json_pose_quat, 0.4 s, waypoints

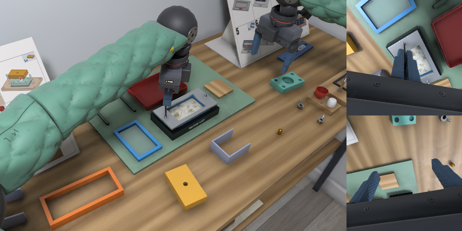R 718 -490 138, 0 0 -100, -100 -1 0, 100. L 769 -153 115, 4 3 -100, 73 -69 1, 4. Base. Camera 302 246 667, 53 -48 -70, -63 -78 6
{"right": {"position": [0.718, -0.490, 0.138], "rotation": [0.002, -0.710, 0.705, -0.001], "gripper": 0.100}, "left": {"position": [0.769, -0.153, 0.115], "rotation": [0.005, -0.918, -0.395, -0.023], "gripper": 0.004}, "base": [0.000, 0.000, 0.000]}

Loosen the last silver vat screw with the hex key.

{"right": {"position": [0.718, -0.489, 0.138]}, "left": {"position": [0.771, -0.154, 0.113], "rotation": [0.016, -0.653, -0.757, -0.016], "gripper": 0.000}}
